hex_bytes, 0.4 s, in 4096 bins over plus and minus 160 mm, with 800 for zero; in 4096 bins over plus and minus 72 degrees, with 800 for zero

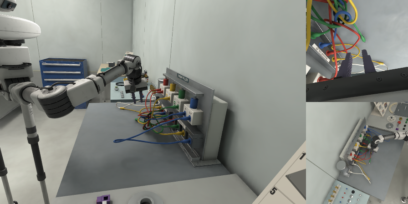R -64 294 893, 12 93 35, -97 18 -17, 25. Base. Camera 1240, 2 32 95, 100 -5 0

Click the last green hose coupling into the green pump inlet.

76E951B3E7CC7CE6FFC56800800800
